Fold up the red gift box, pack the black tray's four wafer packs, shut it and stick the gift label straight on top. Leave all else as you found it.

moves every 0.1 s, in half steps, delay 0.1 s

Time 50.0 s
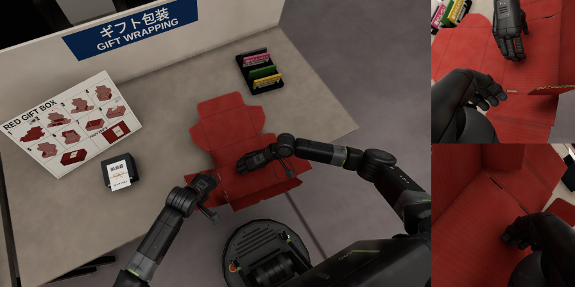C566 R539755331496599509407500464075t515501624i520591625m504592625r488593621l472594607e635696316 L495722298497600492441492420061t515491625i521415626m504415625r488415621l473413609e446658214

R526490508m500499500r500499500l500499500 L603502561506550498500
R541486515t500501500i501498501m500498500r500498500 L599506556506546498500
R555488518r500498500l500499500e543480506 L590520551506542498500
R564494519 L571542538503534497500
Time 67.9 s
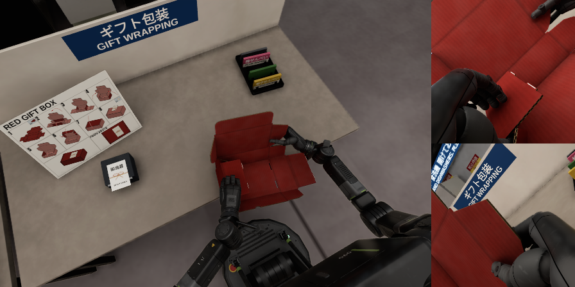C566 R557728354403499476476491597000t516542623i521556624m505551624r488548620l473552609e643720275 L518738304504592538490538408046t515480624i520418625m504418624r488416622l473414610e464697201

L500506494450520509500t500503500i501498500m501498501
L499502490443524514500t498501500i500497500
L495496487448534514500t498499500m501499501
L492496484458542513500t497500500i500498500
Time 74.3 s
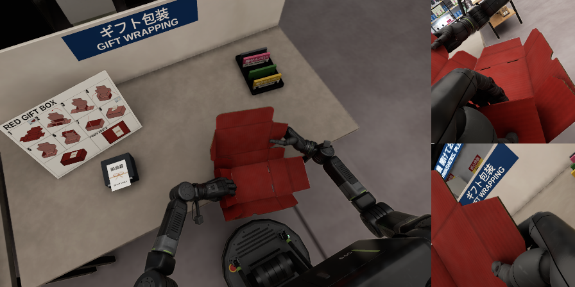C566 R557727354403498475475489596000t516542623i520558624m505550624r488548620l473552609e643720274 L510750300530595497411527463041t514477622i521424626m504418626r487413621l474414608e460687224

R489502510492498494500 L498512501495496498500
R485504516489496493500 L501510502494492496500r500501500l499504501
R482504521487496494500 L501506504496490495500m500501500
R481506524487496492500 L501506502495490493500t500498500r500501500
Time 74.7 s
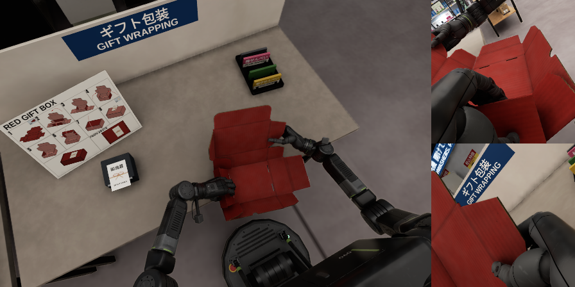C566 R555728356404499474474495596000t516542623i520557624m505550624r488548620l473552609e644719278 L510750300530595495412526460039t515478623i521426625m504422625r488413621l474417609e460687225

R481506524487496492500 L501506502494492494500r500501500l499501500
R481506524485498493500 L501504504494492496500t499498500
R480506522485498493500 L501504504494490496500r500501500
R480506522485496493500 L501504504494490496500
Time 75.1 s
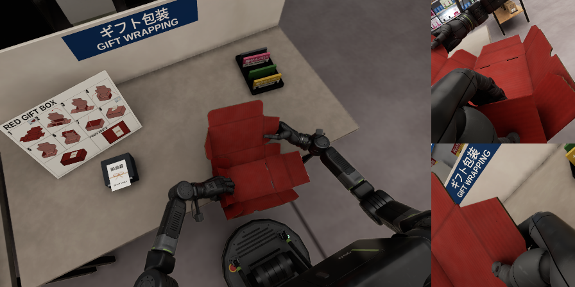C566 R551729361404501471472509595000t516542623i520557624m505550624r488548620l473552609e643716287 L510750301534594493416527454039t515478623i521426625m504421625r488415621l474417609e460687224

R480506522487496492500 L501504504494490496500r500501500
R480506522485496493500 L502504506494490496500
R480506522485496493500 L502504506494490496500r500501500
R480508522484496491500 L502504506496490495500t498498500
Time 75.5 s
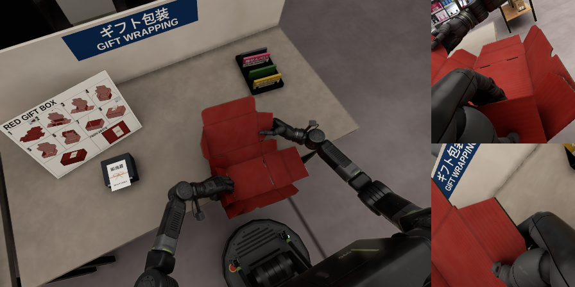C566 R547731365405502469470519593000t516542623i520557624m505550624r488548620l473552609e641713293 L510750302536593491419527448039t515478623i521426625m504421625r488415621l474417609e460688225

R480508520484498491500 L502504506496490495500r500501500l499502501
R480508520485498493500 L500504506494492496500
R479508518485496493500 L500504506494492496500t500499501m500502500r500501500
R479508518485496493500t492523488i501492497 L500504506494490496500l498501500
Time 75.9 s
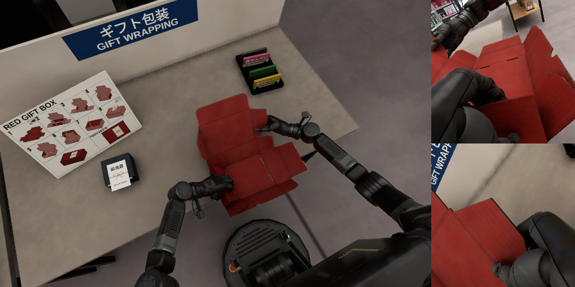C566 R542733369406504466469532590000t515542623i520556624m505551624r488548620l473552609e638710300 L510750303540591490423527442039t515478623i521426625m504421625r488416621l474417609e461688225

R481506518487498492500 L501504504494490496500t500499500r500501500l498500500
R484506514487498494500 L501504504497492497500
R490504508492498496500i499494498m500485490 Lr500501500l499501500
L500504500499498498500t499498500
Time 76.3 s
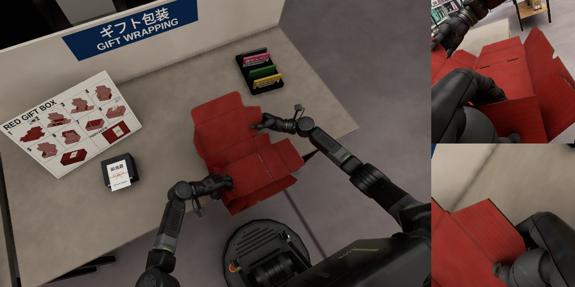C566 R538735373407504463469542585000t515541623i522556624m505551624r488549620l473552609e633706306 L510750304542590489427526437040t516479624i521426625m504422625r488417621l474416609e461688225

Lt498497500
Ri500492497r500499500 Lr500501500l499502501
Lt498498500
L501496497504500501500t500499500m500500499r500501500l500501500
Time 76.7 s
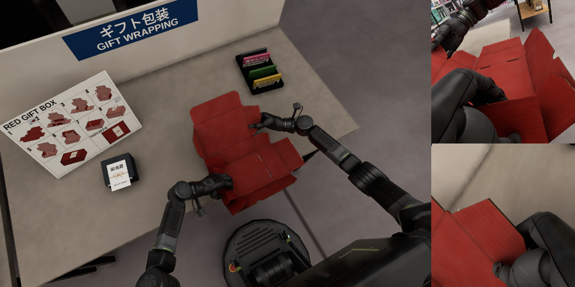C566 R538735374407504463469543584000t515542623i521556624m505551624r488549620l473552609e632705307 L510750304543590489427527437040t516479624i521426625m504422625r488418621l474417609e461689225

L501488496511504500500t500501500i500499500m500499500r500499500l500499499
L502480493517506500500t500501500i500498500m500498500r500498500l500498499
L502476493520508501500t500502500i500498500r500497500l500497500e489490481
L501476491523506500500i500497500m500500501r500499500l499500500
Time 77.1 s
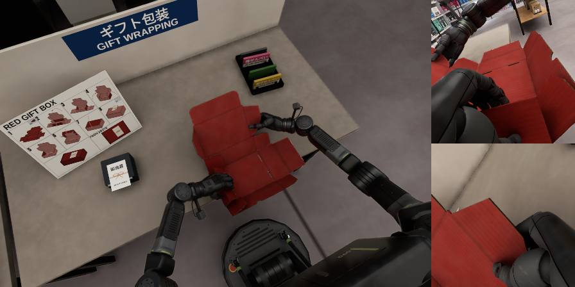C566 R538735374407505463468544584000t515542623i522556624m505551624r488548620l473552609e632705307 L510747304542591495425532442043t516481624i521425625m504421625r488417621l474416608e460688223

R502496499t493523488r500498499 L497480492525506498500t499502500m500501500r500502500l499503501
L497486492524506496500t499502500i500498500r500504500l499504500
L495490493524504496500t499504500i500497500m500499500r500502500l499501500
L495492493524502491500t499504500i500497500m500497500l499499500
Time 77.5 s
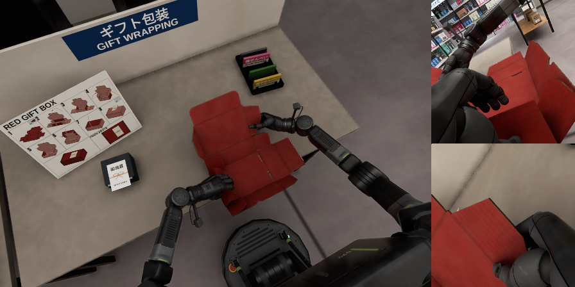C566 R538735374407505463469544584000t515542623i522556624m505551624r488548620l473552609e632705307 L509743303544589512423544453047t516484624i521422625m504422625r488419621l473418609e459689216

L495490493524500489500
L497490491521498488500
L497488491521496486500t500501500
L499488490517494483500
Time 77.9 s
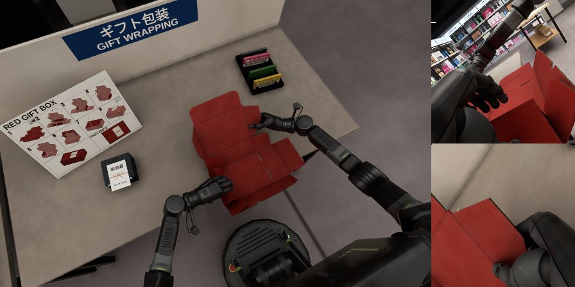C566 R538735374407504463469544584000t515542623i522556624m505551624r488548620l473552609e632705307 L509741302551582526429557460052t515486624i521420625m504419625r488419621l472417609e461693210

L499486490515492482500
L499486492511490483500
Rt494523488 L500488494508492487500
L501494496504496492500
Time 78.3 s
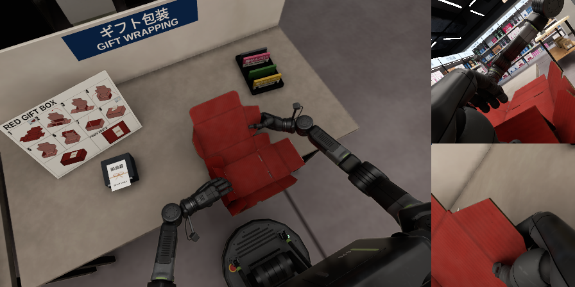C566 R538735374407504463469544584000t515542623i522556624m505551624r488548620l473552609e632705307 L508739301558573536438568461052t515487624i521420625m504419625r488419621l472417609e463695205

hold
hold
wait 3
L504498499
hold
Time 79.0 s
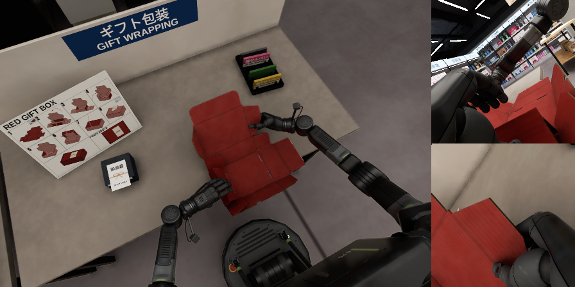C566 R538735374407504463469544584000t515542623i522556624m505551624r488548620l473552609e632705307 L508738301559572537440570461052t515487624i521420625m504419625r488419621l472417609e464696204

hold
hold
L502498499496502506500e489488504
L501498502492502513500
L499498504487502524500
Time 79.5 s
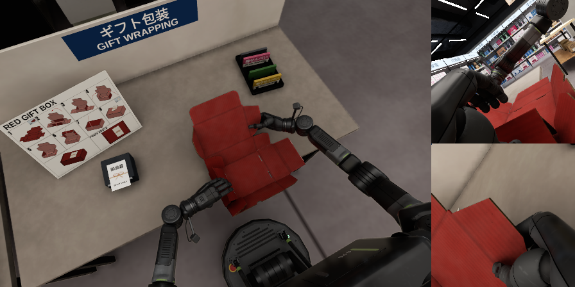C566 R538735374407504463469544584000t515542623i522556624m505551624r488548620l473552609e632705307 L509738301558573536438568461052t515487624i521420625m504419625r488419621l472417609e463696205

Rt495523489r501498499 L501500504483504529500
L502500506482506532500
L504502505481506535500t500497500i500503500m500503500r500503500l500503500
L503510503481504535500t500496500i500502500m500501500r500504500e479460537
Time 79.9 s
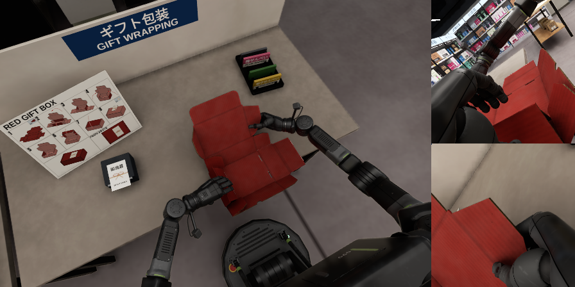C566 R538735374407505463469544584000t515542623i522556624m505551624r489547620l473552609e632706307 L508739302543587525425550456052t515487624i521420625m504419625r488419621l472417609e458689209

L500518500483504529500t501487499i500506500m500503500r500505500l500504500e486468537
L497518499487504524500t500497500i500503500m500504500l500503500
L499512498491502516500t500492499i500505499m500504499r500504500l500505500
L499502496498500505500t499501501i500502500m500502500r500502500l500503500
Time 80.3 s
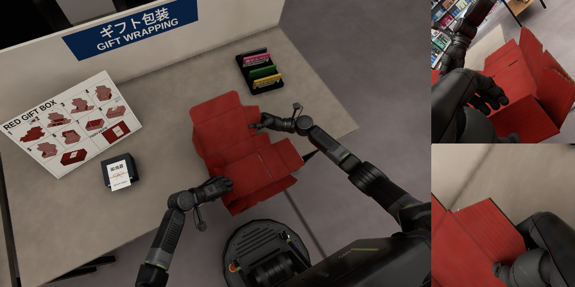C566 R538735374407504463469544584000t515542623i522556624m505551624r489547620l473552609e632705307 L507744302522597512415525454040t516479624i521425625m504423625r488424621l473422609e455682216

L496496495502500495500t499498500i500504500m500505500r500505500l500505500
L494494496505500490500t500500501i500499501
L492494496507500489500t500497500i500498500m500505500r500505500l500505500
L492494494507500489500t500499500i500501500m500502500r499500500
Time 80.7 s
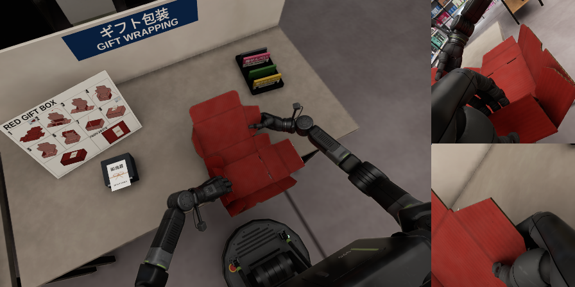C566 R538735374407504463469544584000t515542623i522557624m505551624r489547620l473552609e632705307 L506743301525596513416528454035t515477624i521427625m504428625r488428622l473427609e455683215

L494494494507500489500t501492498i500507499m500502499r500501500l500504500
L492494494506500487500t501481495i500513498m500505499r500503499
L489496493508500487500t503471489i500517495m500508497r501504499
L491496493508500487500t503474489i499516495m500508497r500505499
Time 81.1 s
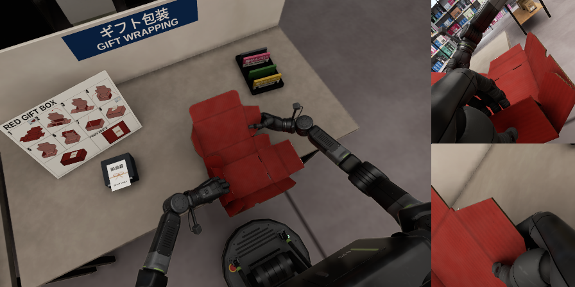C566 R538735374407504463469544584000t515541623i522557624m505550624r489547620l473552609e632705307 L505742301533593517418537456021t516468622i521433625m504430625r487429622l473431609e456685212

Rt495523488m501486491r499501501 L492496494506500487500t502483492i499512496
L497494499506500487500t501492497i500508498m500503499r500502500
L504496501508500487500t500507503i500499501m500499501r500499500l500497500
L509494501508500487500t499518505i500493502m500496502r500497500l500495500
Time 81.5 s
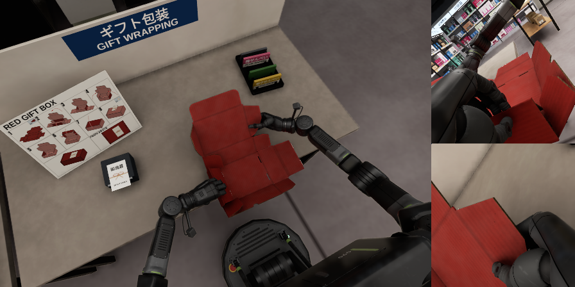C566 R538735374407504463469544584000t516542623i522557624m504550624r488547620l473552609e632705307 L503742300542588522422547458007t516458619i521437624m504434624r487432621l473432609e457687210

Rt495523489m502486492r500502501 L509494501508500487500t499518504i500494501m500497501r500498500l500497500
L509494501506500487500t499517502i500491500m500494500r500495501l500495500
L510494503505500490500t500504501i500499500m500499500r500500501l499500500
L510494503506500492500t500505500i500495500m500495500r500495500l500495500
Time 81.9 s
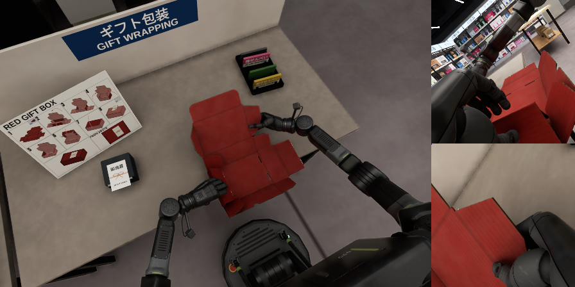C566 R538735374407504463469544584000t516542623i522557624m504550624r488548621l473552609e632705307 L505741301550582527428557461032t515476624i521430625m504430625r487429621l473427609e460691209

L507494502507500489500t500502500i500498500m500497500r500497500l500497500
L506492500506500487500t500507500i500493500m500493500r500492500l500493500
L504492499508500487500l500495500e506510500
L504492499508500487500t500504500i500496500e508510499
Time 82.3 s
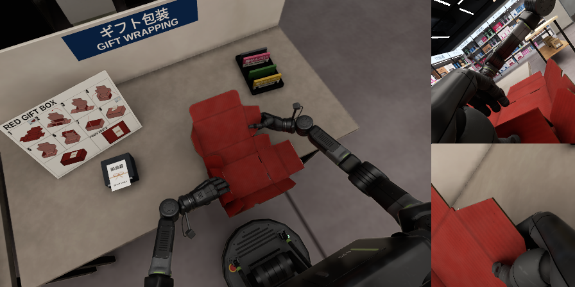C566 R538735374407504463469544584000t516542623i522557624m504550624r488549621l473552609e632705307 L507739302557577530433564463042t515482624i521425625m504424625r487424622l472422609e462694209

L501494497506500487500e511512500
L502496499506500492500
hold
L502498499500500500500
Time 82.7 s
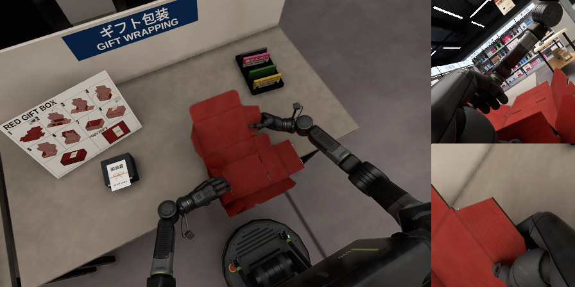C566 R538735374407505463469544584000t516542623i522557624m504550624r488549621l473552609e632705307 L507738302563570534438572467050t515486624i521421625m504421625r487420622l473419609e464696209

hold
Lt500502500i500498500m500497500r500498500l500497500
L503496497496496506500t500503500i500497500
L502494493491492510500
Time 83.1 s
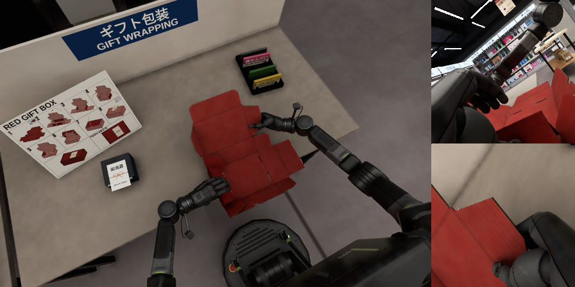C566 R538735374407504463469544584000t516542623i522557624m504550624r488549621l473552609e632705307 L507738302563570534438571466052t515487624i521420625m504420625r487419622l473417609e464696209

L500490489487486517500t500504500i500496500m500497500r500497500l500497500
L502488489483482523500t500502500i500498500l500498500
L502488489478478527500t500504500i500496500m500495500r500495500
L500488489477478525500t500502500i500498500m500497500r500497500l500498500e461438486
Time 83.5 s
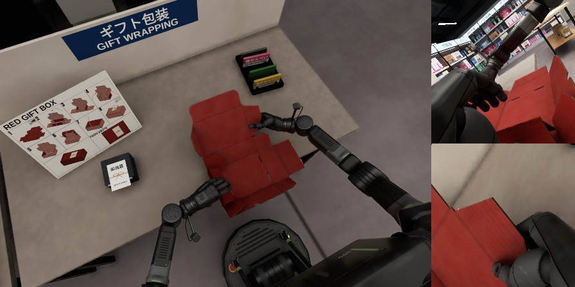C566 R538735374407504463469544584000t516542623i522557624m504550624r488549621l473552609e632705307 L507737300549582531434558452059t515490625i521416625m504416625r487416622l473413609e459690204

L500486489478478527500t500505500i500495500m500495500r500495500l500495499
L502486489480478526500t500503500i500497500m500498500r500498500l500497500
L503488490479478525500t500506500i500494500m500495500r500495500l500496499
L503488490478480523500t500502500i500498500m500498500r500498500l500499500
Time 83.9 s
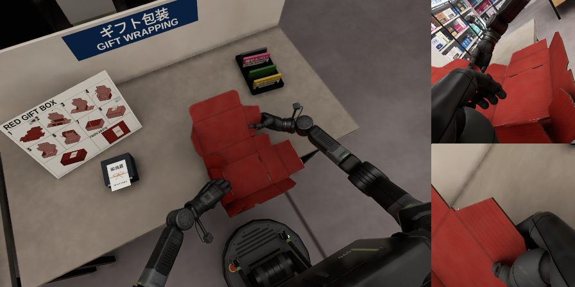C566 R538735374407504463469544584000t516542623i522557624m504550624r488549621l473552609e632705307 L506736298527594523434535434068t515495625i521412625m504412625r487411622l472409608e451677203

L503490490481480519500t500506500i500495500m500494500r500494500l500496498
L505494490487478517500t500503500i500498500m500497500r500497500l500498499
L507498491493478511500t500506500i500494500m500494500r500494500l500494498
L509500490497478503500t500502500i500497500m500497500r500497500l499495498
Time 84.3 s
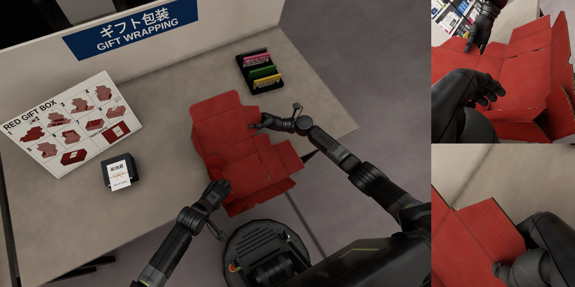C566 R538735374407504463469544584000t516542623i522557624m504550624r488549621l473552609e632705307 L506735295511598514441518421079t515500625i521407625m504406625r487406622l473408608e448669206

L509500490498478501500t500505500i500494500m500495500r500495499l499494497
L511502490500478500500t500503500i500497500m500497500
L512502492501478502500t500505499i500495500m500495500r500495500l500496498
L512502492501480502500t500502500i500498500m500497500r500497500l500499499
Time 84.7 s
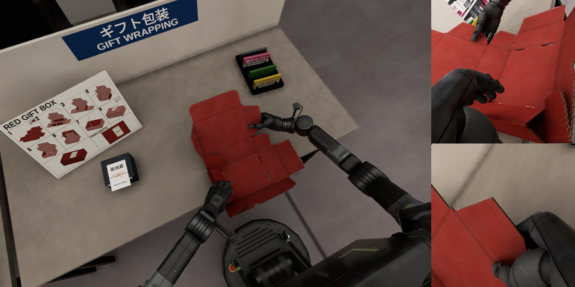C566 R538735374407504463469544584000t516542623i522557624m504550624r488549621l473552609e632705307 L508735294508599515455517412090t515506625i521400625m504401625r487400621l472401605e450673203

Rt496523489m501485490r500499499 L512502492502480499500t500505499i500496499m500495500r500495500l500497498
L512502492502480499500t500502500i500499500m500498500r500499500l500499499
L512502492500478500500t500505498i500495498m500495499r500495499l500496498
L512502492500478500500t500501500i500499500m500499500r500499500l500498500
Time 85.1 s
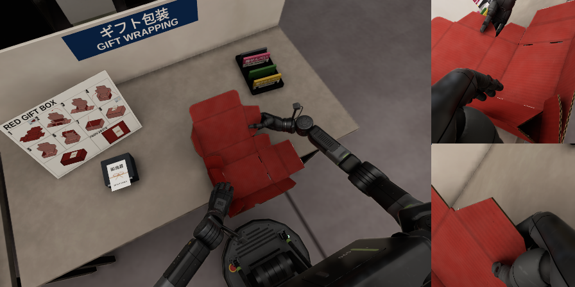C566 R538735374407505463469544584000t516542623i522557624m505550624r488548620l473552609e632705307 L510736292506598517468518407096t515510624i521396625m504396625r487396621l472398603e452678200

L511502490502478499500t500506497i500494497m500494498r500494498l500495497
L509502490503480501500t500501500i500499500m500501501r500501501l500501501
L512502492501480502500t500504498i500496498m500496499r500496499l500498498
L512504492500480500500i500497498m500497498r501497498l499494496
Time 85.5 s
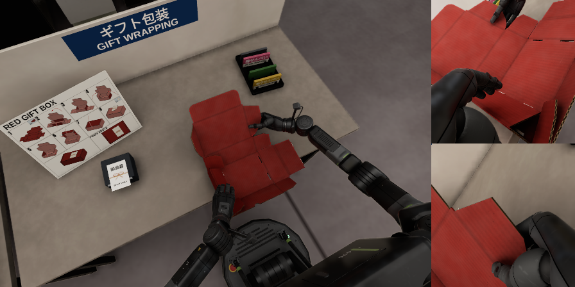C566 R538735374407504463469544584000t516542623i522557624m505550624r488548620l473552609e632705307 L512737290503598518484519403096t515514622i521393624m504393625r487392621l472396602e456684197

L514506491504480499500t500507495i500492495m500492495r500492495l499491494
L514510493510480499500t500501499i500498499m500498499r500498499l500498499
L515520495521480499500t500505497i500495497m500495497r500495497l500496497e534540471
L518528498529480498500t500505497i500495497m500495497r500495497l500496496e547546458
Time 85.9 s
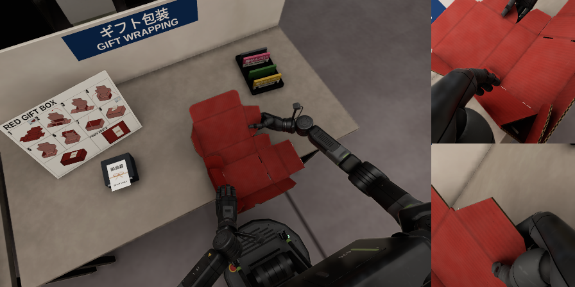C566 R538735374407504463469544584000t516542623i522557624m505550624r488548620l473552609e632705307 L514738289501597524499524403096t515518619i521388620m504387622r487386618l472390598e461691195

L516530503535482498500e557550452
L510526511536484500500e562548454
L505522513530488502500e554540468
L503512514522492503500t500499501i500503502m501502502r500503502l499501501
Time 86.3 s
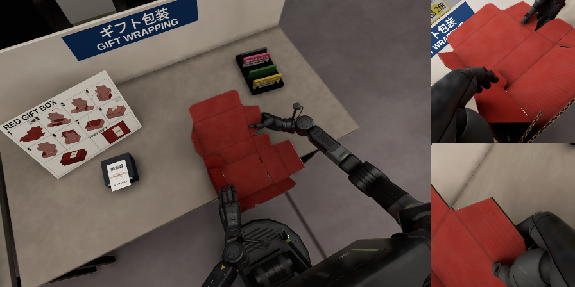C566 R538735373407504463469544584000t516542623i522557624m505550624r488548620l473552609e632706307 L517745291498589546512546412096t515524616i521383617m503382618r487381615l472387596e472701186

R501498497502500499500 L500504511510498503500t500496502i500502501m501501500r500504502
R502496495503502501500 L498496507498500501500t500489505i500506503m500504501r500506504l500503502
R504494492505504502500 L496490506491500499500t500497502m500505503r500504502l500503502
R503492490506504504500e517504489 L498490505491500499500t500504499i500504503m500504503r500504502
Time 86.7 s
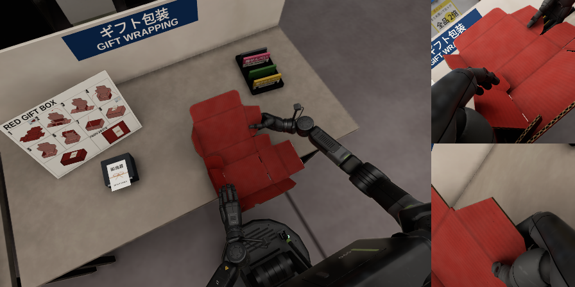C566 R538734373407505465470542586000t516542623i522557624m505550624r488548620l473552609e634706305 L516745294496587549513549414096t514517620i521388620m504386620r487387618l473393600e475704185

R503490486508504504500e519506489 L498488505491502499500m500504503r500502501
R505488485510504503500 L499490503491502499500t500493502i500503501m500501500r500504502l499500500
R507488485510504505500 L497490503492502501500t500477506i500511503m500506501r500505503l499502501
R507488485513502506500 L499490504494502500500t501472506i500513503m500507501
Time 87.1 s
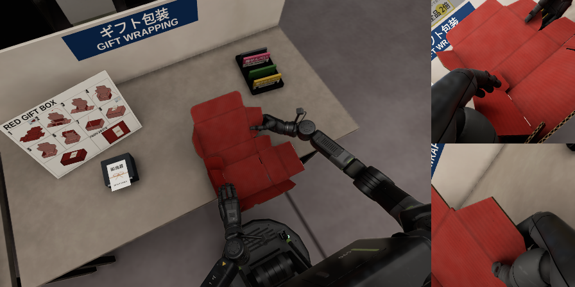C566 R539733371406504467471536589000t516542623i522557624m505550624r488548620l473552609e637707303 L516744294497589545512545411096t515517620i521392622m504389622r487391620l472395602e473703188

R505490485513502506500 L498490505496504499500t501483503i500508502m500505501
R505492485513500506500 L498492505496504499500t501488503i500506503m500506503r500505500l500501500
R504492488510500505500 L498492505496502499500t501489503i500506503m500505503r500505500
R503494490508500504500 L498492505496502499500t501488502i500509503m500507502r500504500
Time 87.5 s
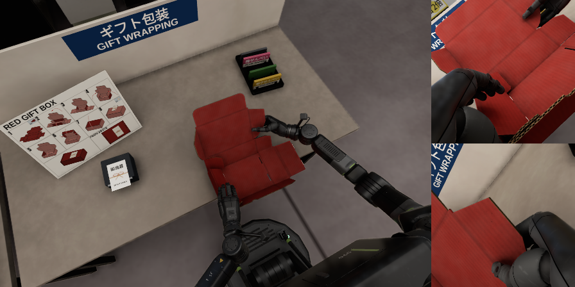C566 R540731368405503469471527592000t516542623i522556624m505550624r488548620l473552609e639710299 L516742295498591541510541409081t515496625i521403626m504397625r487397622l473401605e471701190

R502494493506500504500 L498494505496502499500t501487502m500505501r500503500l499499500
R502496493 L499494504496502499500t501516497i500494497m500500499r500501500l499497499
R501498496503500501500 Lt501521496i500489496
Lt501521495i500487495
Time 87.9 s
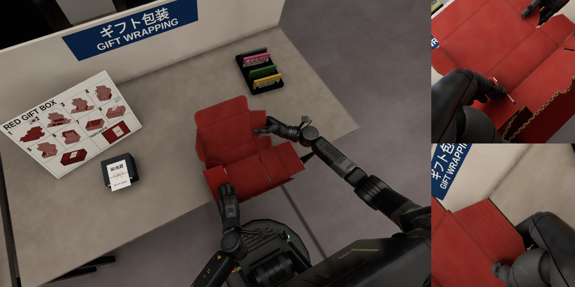C566 R541730366405502469470523593000t516542623i522556624m505551624r488548620l473552609e639712296 L515741296499592538509538408080t515499626i521406627m504402626r488400622l472401605e469700192

Lt500506499i500488495
Lt500497501i500491495
Lt500498501i500500499
Lt500489502i500507502m500505500r500504500l500503501
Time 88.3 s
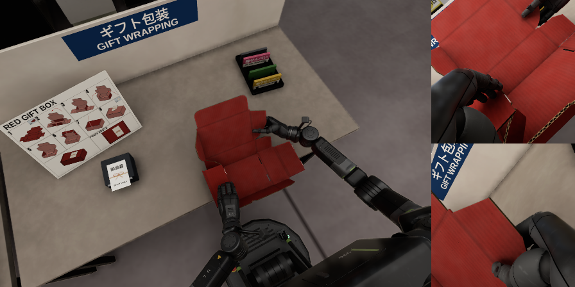C566 R541730366405503469470522593000t516542623i522556624m505550624r488548620l473552609e639712296 L515741296499592538509538408096t515510623i521395623m504400625r488399622l472401605e469700193

Lt500476504i500515505m500509501
R499496498 Lt501475503i500514504
Lt501489502i500506501m500509500r500502500
Lt501499500i500503499m500505499r500506500l499501501
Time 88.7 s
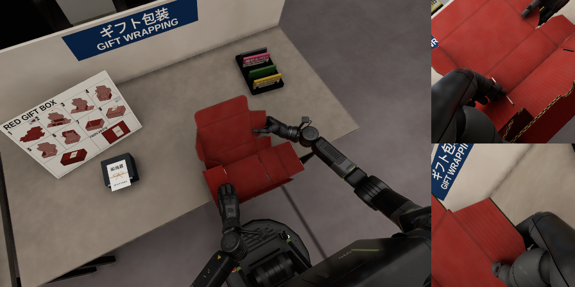C566 R541730366405502469470522593000t516542623i522556624m505551624r488548620l473552609e639712296 L515741296499592538509538408070t514493627i521408628m504407626r488403622l473407608e469700193

Lt501505500i500499499m500502500
L500500500t501506499i500498498r500504500
Lt500506499r500503500l500501501
Lt500504499i500498499
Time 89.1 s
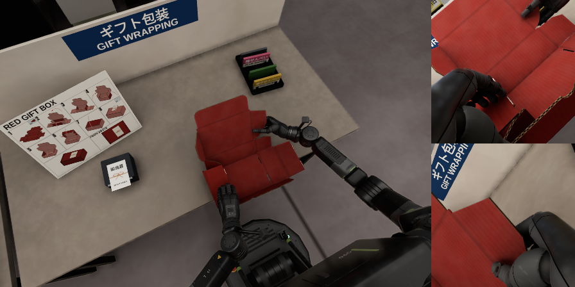C566 R541730366405502469470522593000t516542623i522556624m505551624r488548620l473552609e639712296 L515741296499592538509538408077t515500626i521407626m504409625r488410622l472408608e469700193

hold
Lt500502500
Lt500502500i500499500l499499500
L500500500501502497500t500502499
R498500501497500499500 L500498500506504494500i500499500
